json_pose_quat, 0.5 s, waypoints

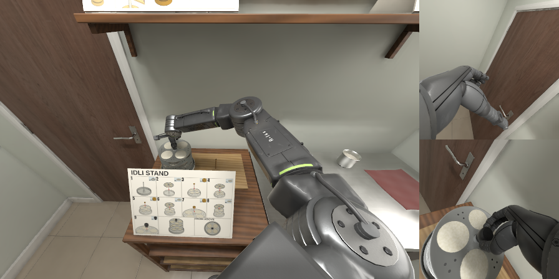R 676 -210 1109, -2 1 -100, 97 -25 -2, 24, tips 12 21 104, 21 57 106, 5 58 105, -8 34 49, -18 35 44. L 497 148 1523, 73 -56 -39, -62 -78 -3, 81, tips 13 10 103, 18 -89 104, 3 -89 105, -11 -90 102, -24 -88 86. Base. Head -35 40. Camera 125 -49 1605, 62 -44 -65, -58 -82 0
{"right": {"position": [0.676, -0.210, 1.109], "rotation": [0.008, -0.790, -0.613, 0.005], "gripper": 0.024, "thumb": [0.012, 0.021, 0.104], "index": [0.021, 0.057, 0.106], "middle": [0.005, 0.058, 0.105], "ring": [-0.008, 0.034, 0.049], "little": [-0.018, 0.035, 0.044]}, "left": {"position": [0.497, 0.148, 1.523], "rotation": [0.169, 0.785, -0.285, 0.524], "gripper": 0.081, "thumb": [0.013, 0.010, 0.103], "index": [0.018, -0.089, 0.104], "middle": [0.003, -0.089, 0.105], "ring": [-0.011, -0.090, 0.102], "little": [-0.024, -0.088, 0.086]}, "base": [0.000, 0.000, 0.000], "head": [-0.615, 0.701]}

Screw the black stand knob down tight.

{"right": {"position": [0.676, -0.209, 1.109], "rotation": [-0.003, -0.926, -0.378, 0.002], "gripper": 0.026, "thumb": [0.012, 0.019, 0.104], "index": [0.021, 0.059, 0.106], "middle": [0.005, 0.059, 0.105], "ring": [-0.009, 0.034, 0.048], "little": [-0.017, 0.035, 0.044]}, "left": {"position": [0.497, 0.149, 1.523], "rotation": [0.169, 0.785, -0.285, 0.523]}}
